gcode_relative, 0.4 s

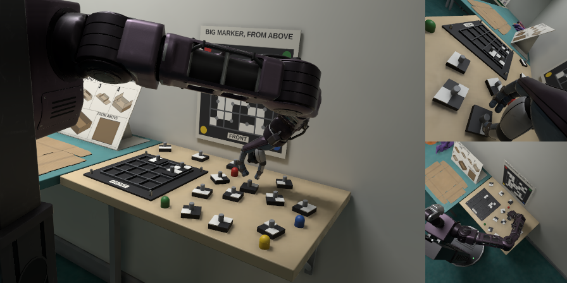R 435 -373 49, 0 0 -100, 41 91 0, 23, tips 12 21 104, 20 57 105, 6 57 105, -8 34 55, -18 33 50. Base. Camera -483 -465 404, 94 21 -28, 23 -97 6

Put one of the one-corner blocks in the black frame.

G91 G1 X-0.1 Y0.4 Z-17.5 A0.0 B0.0 C0.0 S18.7
M100 (thumb) -0.1 2.0 -0.5
M100 (index) 0.0 -1.2 -0.5
M100 (middle) 0.0 -0.1 0.3
